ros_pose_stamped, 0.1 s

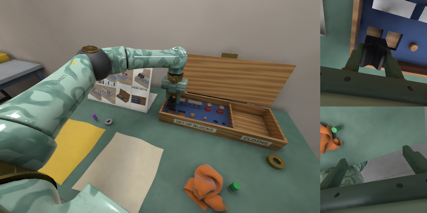R 298 -285 1107, 0 0 -100, 0 -100 0, 110. L 591 176 965, -2 0 -100, 13 -99 0, 40. Base. Head 26 43. Camera 154 36 1347, 66 32 -68, 43 -90 0
right_pose: {position: {x: 0.2976, y: -0.2851, z: 1.1074}, orientation: {x: 1.000, y: 0.000, z: -0.001, w: 0.000}}
right_gripper: {position: 0.1100}
left_pose: {position: {x: 0.5914, y: 0.1757, z: 0.9652}, orientation: {x: -0.998, y: -0.065, z: 0.011, w: 0.000}}
left_gripper: {position: 0.0398}
base: {forward: 0.0000, left: 0.0000, turn_left: 0.000}
head: {pan: 0.449, tilt: 0.750}

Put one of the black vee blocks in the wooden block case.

right_pose: {position: {x: 0.2975, y: -0.2852, z: 1.1073}, orientation: {x: 1.000, y: 0.000, z: 0.000, w: 0.000}}
left_pose: {position: {x: 0.5937, y: 0.1764, z: 0.9476}, orientation: {x: -0.998, y: -0.066, z: 0.007, w: 0.004}}
left_gripper: {position: 0.0298}
base: {forward: -0.0001, left: 0.0002, turn_left: 0.000}
head: {pan: 0.446, tilt: 0.749}
